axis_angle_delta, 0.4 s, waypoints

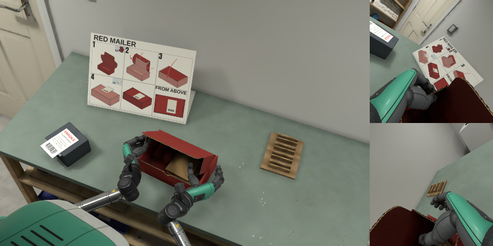R 602 -121 129, 93 32 -17, 31 -95 -11, 78, tips 15 0 125, 21 93 125, 4 93 125, -12 94 121, -27 95 107. L 632 104 132, 94 -31 -16, -30 -95 10, 0, tips 14 -40 125, 21 -52 125, 4 -53 124, -13 -52 122, -28 -50 109. Base. Camera -111 -311 1280, 59 22 -78, 38 -93 3

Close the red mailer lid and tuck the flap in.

right position: -4.1 -1.9 2.1; rotation: -0.47 0.39 0.79 6.7; gripper: 7.8; thumb: 0.0 0.0 0.0; index: 0.0 0.0 0.0; middle: 0.0 0.0 0.0; ring: 0.0 0.1 0.0; little: 0.1 -0.1 0.1
left position: 0.1 0.0 -0.1; rotation: -0.66 0.74 -0.11 0.5; thumb: 0.4 -4.0 -2.2; index: -0.1 2.1 -1.1; middle: 0.1 0.8 -0.4; ring: 0.2 0.8 -0.3; little: 0.0 -0.1 0.0
base: 0.0 0.0 -0.1
